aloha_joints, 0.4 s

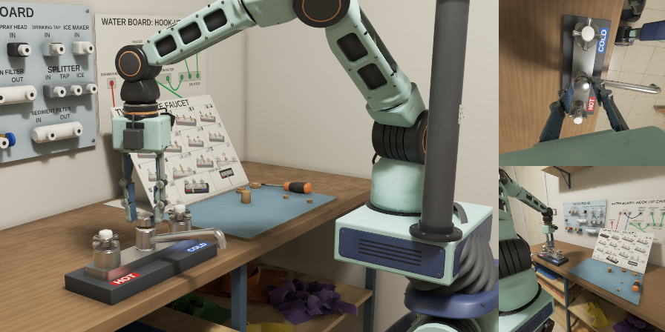R joints -79 41 -56 94 36 66 83, 416 337 124, -1 -1 -100, -93 -37 1, 43. Torso joints 271. Base. Camera -403 1182 467, 55 -81 -21, -82 -57 1
[-1.384, 0.708, -0.971, 1.645, 0.630, 1.144, 1.442, 0.31, 0.271, 0.000, 0.000, 0.000]

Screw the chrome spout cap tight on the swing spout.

[-1.275, 0.627, -0.782, 1.646, 0.486, 1.082, 0.662, 0.31, 0.272, 0.000, 0.000, 0.000]
